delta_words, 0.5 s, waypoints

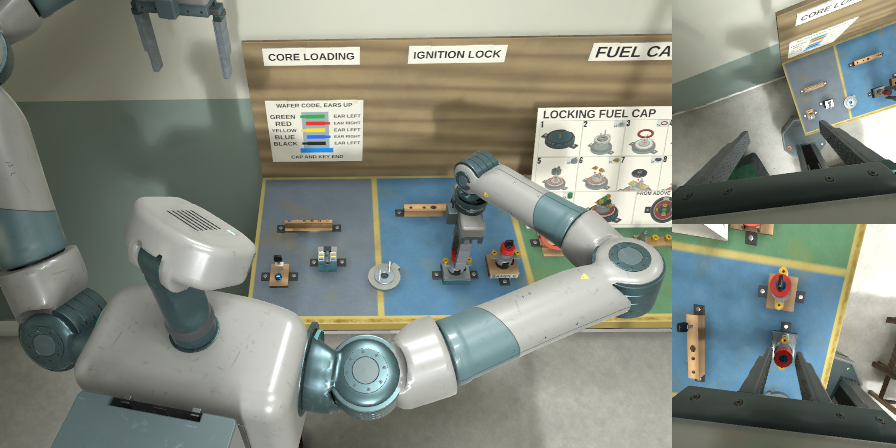R 257 1053 818, 0 100 0, -1 0 -100, 42. L -285 632 948, 0 100 0, 98 0 -19, 128. Base. Camera 1133, -2 75 66, 100 2 0

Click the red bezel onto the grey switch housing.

R up 22 L down 1 away 1 tipaway 0 B500500500
